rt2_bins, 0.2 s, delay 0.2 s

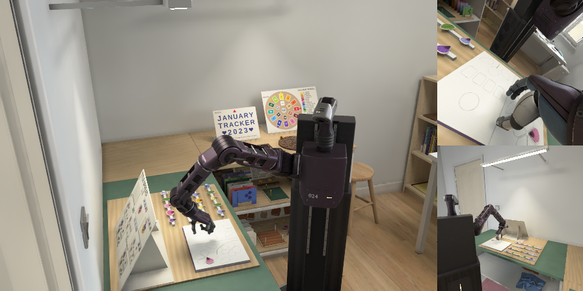R 274 -457 873, -2 -8 -100, -42 91 -7, 44, tips 12 11 105, 20 67 105, 5 68 105, -8 34 55, -18 33 50. Base. Camera 1569 -23 1819, -89 -24 -39, -25 97 -3

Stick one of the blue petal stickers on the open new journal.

0 112 121 126 129 129 184 117 128 128 128 128 128 128 128 128 128 128 128 128 128 128 128 128 128 128
